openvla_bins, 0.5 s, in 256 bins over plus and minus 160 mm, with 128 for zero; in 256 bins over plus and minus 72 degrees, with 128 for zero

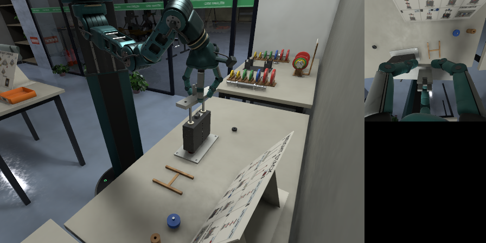R 61 -83 640, 3 85 53, -94 20 -28, 43, tips 0 -26 151, 20 12 151, -34 20 153. Base. Camera 636, -4 -86 -51

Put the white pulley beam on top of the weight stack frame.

128 128 128 128 128 128 49 128 128 128 128 128 128 128 128 128 32 122 142
